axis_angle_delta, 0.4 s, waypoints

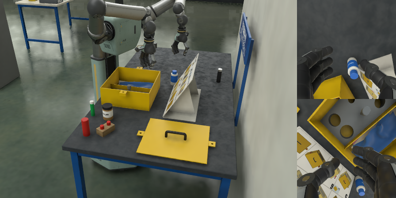R 443 -192 242, -1 -1 -100, -97 26 1, 25, tips 0 -22 145, 23 20 146, 0 20 147, -23 20 146. L 428 222 201, 1 0 -100, 100 -8 1, 52, tips 0 36 145, 23 -34 147, 0 -34 147, -23 -34 146. Base. Camera 1378 -1491 912, -51 71 -49, 81 59 1

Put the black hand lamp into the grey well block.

right position: -0.1 0.0 0.1; rotation: -0.83 -0.56 0.02 0.1; gripper: 2.4; thumb: 0.0 0.0 0.0; index: 0.0 -0.1 0.0; middle: 0.0 0.0 0.0; ring: 0.0 -0.1 0.0
left position: -0.1 0.0 0.1; rotation: -0.79 -0.61 0.06 0.1; gripper: 5.2; thumb: 0.0 0.0 0.0; index: 0.0 0.0 0.0; middle: 0.0 0.0 0.0; ring: 0.0 0.0 0.0
base: -0.1 -1.4 -5.7
